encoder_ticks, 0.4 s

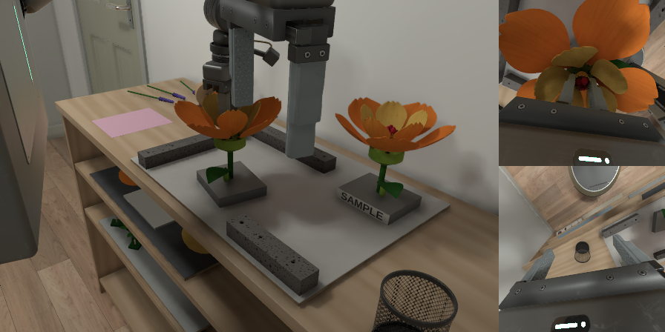R joints 142 37 -102 138 -70 42 -166, 342 -217 1243, 0 0 -100, 0 100 0, 110. L joints 120 28 -125 121 -60 12 -55, 459 218 1061, 1 0 -100, -79 -61 0, 24. Torso joints 811. Base. Camera 201 -524 1371, 33 82 -47, 93 -37 1
3663,2464,887,3617,1247,2525,164,110,3409,2370,626,3424,1366,2187,1427,24,811,0,0,2048

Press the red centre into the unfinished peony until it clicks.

3662,2463,886,3614,1246,2524,160,110,3392,2372,634,3421,1357,2174,1425,20,811,0,0,2048
